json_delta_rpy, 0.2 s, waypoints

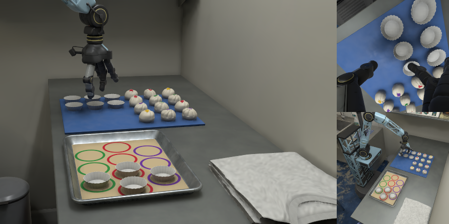R 550 232 98, 2 2 -100, 51 86 2, 79, tips 0 -52 176, 30 125 157, 0 50 178, -30 123 159. Base. Camera 367 -1397 523, 26 92 -30, 96 -27 3

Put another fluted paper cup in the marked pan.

{"arm": {"position": {"x": -0.6, "y": 35.6, "z": -6.2}, "rotation": {"roll": 0.4, "pitch": -0.1, "yaw": 0.1}, "thumb": {"thumb_x": 0.0, "thumb_y": -0.2, "thumb_z": 0.0}, "index": {"index_x": 0.0, "index_y": -0.4, "index_z": 1.0}, "middle": {"middle_x": 0.0, "middle_y": 0.4, "middle_z": 0.0}, "ring": {"ring_x": 0.0, "ring_y": 2.4, "ring_z": -2.4}}, "base": {"forward": -0.1, "left": 0.0, "turn_left": 0.0}}
